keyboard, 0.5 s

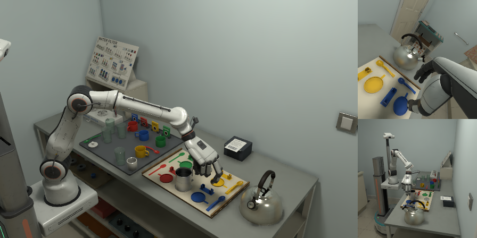R 114 962 1226, 0 100 0, 80 0 -60, 68, tips 21 22 177, 34 111 178, 9 112 178, -14 57 93, -30 55 84. Base. Camera 1113, 0 48 88, 100 1 0

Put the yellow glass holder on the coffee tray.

> a95 f4 w103 q16 z6
